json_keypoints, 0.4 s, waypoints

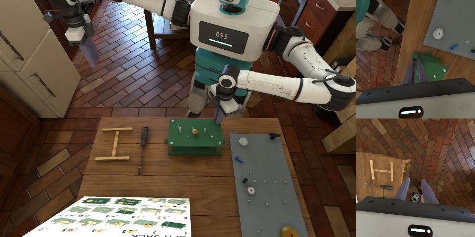R 450 -441 280, 0 0 -100, -88 -48 0, 40. L 360 112 101, 0 0 -100, 62 79 0, 9. Base. Camera 844 210 812, -47 -30 -83, -49 87 -3
{"right": {"points": [449.8, -441.6, 399.7, 476.3, -427.2, 279.7, 423.6, -455.7, 279.6]}, "left": {"points": [360.1, 111.9, 221.4, 368.7, 123.0, 101.3, 350.8, 100.2, 101.5]}, "base": [0.0, 0.0, 0.000]}

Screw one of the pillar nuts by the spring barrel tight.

{"right": {"points": [449.9, -441.4, 399.7, 476.3, -427.1, 279.7, 423.6, -455.6, 279.7]}, "left": {"points": [361.2, 111.5, 221.4, 378.5, 124.3, 101.3, 342.9, 98.3, 101.5]}}
